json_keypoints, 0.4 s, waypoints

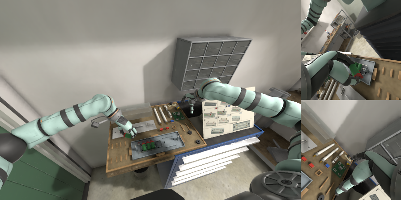R 449 -337 1188, 0 0 -100, 100 0 0, 81, tips 13 -10 103, 20 89 104, 5 90 105. L 386 17 1127, 2 0 -100, 52 85 1, 37, tips 13 -13 104, 20 -63 105, 5 -63 105. Base. Head -14 38. Camera 78 -22 1581, 76 -19 -62, -24 -97 0
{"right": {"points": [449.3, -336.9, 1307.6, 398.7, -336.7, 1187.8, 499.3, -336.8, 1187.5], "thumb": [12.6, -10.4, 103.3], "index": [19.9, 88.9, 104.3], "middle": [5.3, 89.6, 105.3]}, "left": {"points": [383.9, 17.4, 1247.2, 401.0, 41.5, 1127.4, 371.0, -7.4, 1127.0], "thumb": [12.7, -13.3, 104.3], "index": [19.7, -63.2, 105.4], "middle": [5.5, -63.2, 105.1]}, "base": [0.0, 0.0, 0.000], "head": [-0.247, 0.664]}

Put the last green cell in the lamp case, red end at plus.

{"right": {"points": [449.3, -337.1, 1307.6, 398.7, -336.8, 1187.7, 499.3, -336.9, 1187.4]}, "left": {"points": [372.9, -5.2, 1246.2, 397.0, 4.9, 1127.2, 359.2, -14.8, 1125.5], "thumb": [13.5, -28.4, 101.8], "index": [19.0, -56.3, 104.3], "middle": [5.1, -56.5, 103.5]}, "base": [-0.1, -0.1, 0.000]}
